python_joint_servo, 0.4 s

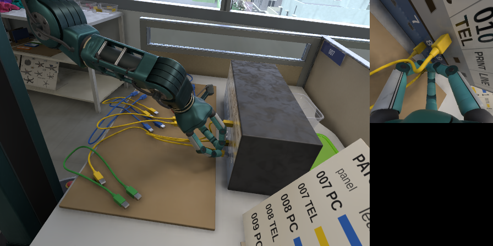R joints 20 13 70 38 -76 26, 560 -80 64, 68 -8 -73, 27 -90 35, 5, tips 0 -14 153, -3 -2 146, -13 7 153. Torso joints 762. Base. Camera 474 -535 442, -2 82 -57, 100 7 7
arm.servo_j([0.347, 0.225, 1.228, 0.669, -1.330, 0.453])
arm.gripper.move(0.005)
arm.move_thumb(0.000, -0.014, 0.153)
arm.move_index(-0.003, -0.002, 0.146)
arm.move_middle(-0.013, 0.007, 0.153)
torso.move(0.762)
base.move(0.000, 0.000, 0.000)

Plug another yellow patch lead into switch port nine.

arm.servo_j([0.357, 0.190, 1.276, 0.672, -1.340, 0.449])
arm.gripper.move(0.000)
arm.move_thumb(0.000, -0.002, 0.147)
arm.move_index(-0.006, -0.003, 0.145)
arm.move_middle(0.002, -0.001, 0.144)
